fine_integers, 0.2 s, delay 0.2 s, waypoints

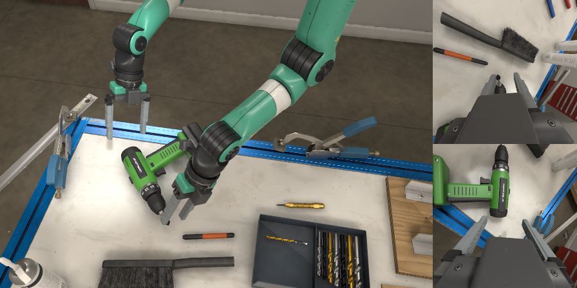R 199 -206 1040, 45 3 -89, 75 -55 37, 80. L 353 20 1031, 42 -28 -86, 70 -51 50, 40. Base. Camera 591 239 1788, -50 -24 -83, -42 91 0
19945,-20591,103960,25276,13684,6269,7992,35312,1990,103120,23661,12130,3508,3968,0,0,0

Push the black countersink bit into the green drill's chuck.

done
